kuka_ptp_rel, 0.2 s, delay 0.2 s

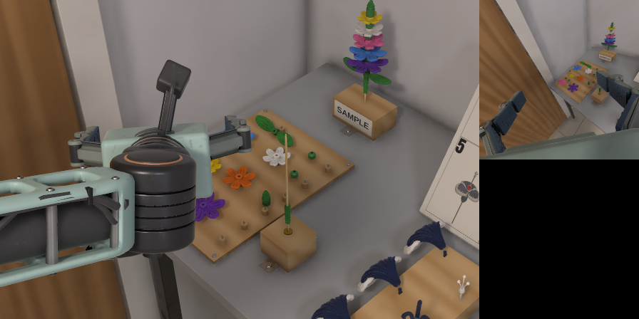R joints -2 -28 -34 138 55 49 84, 400 -22 363, 74 48 -47, 54 -84 -3, 138. Torso joints 307. Base. Camera -152 -437 919, 65 38 -66, 46 -89 -6

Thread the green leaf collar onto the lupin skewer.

PTP_REL {A1 -6.80, A2 6.18, A3 -2.11, A4 -0.95, A5 7.77, A6 -4.66, A7 -0.15}
SET_torso({t1 0.8})
